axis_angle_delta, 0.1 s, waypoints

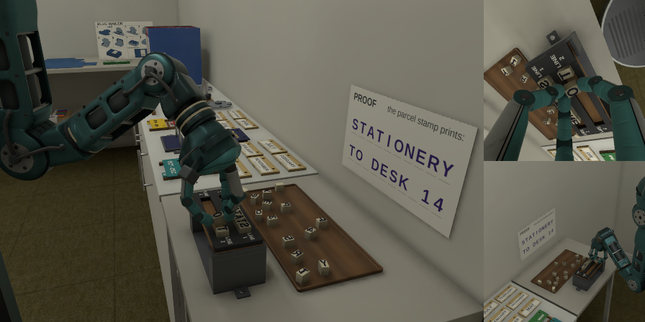R 366 -134 849, 19 -2 -98, -49 87 -11, 14, tips 0 -9 152, 25 14 154, -8 5 152. Base. Camera 236 -663 1173, 27 88 -39, 96 -29 0

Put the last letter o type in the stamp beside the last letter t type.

position: 0.1 0.0 -0.6; rotation: -0.28 -0.29 -0.91 1.4; gripper: 0.0; thumb: 0.0 0.2 -0.1; index: -0.6 -0.4 -0.2; middle: 0.1 -0.1 0.0
base: 0.0 0.0 0.0
